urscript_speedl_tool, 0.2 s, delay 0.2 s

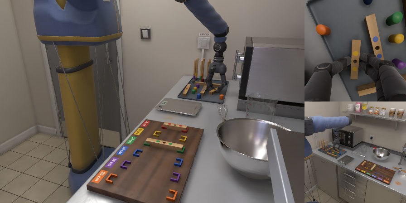R 402 470 1368, 0 100 0, -73 0 68, 19, tips 0 -21 177, 15 20 178, -15 20 179. Base. Camera 498, 0 38 93, 100 0 0

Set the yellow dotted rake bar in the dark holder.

speedl(in_tool([0.070, -0.015, -0.110, -0.01, 0.00, 0.11]), a=5)
rq_move(251)
set_thumb([0.000, 0.000, 0.000])
set_index([0.000, -0.006, -0.001])
set_middle([0.000, -0.007, -0.001])
set_base([0.000, 0.000, 0.00])
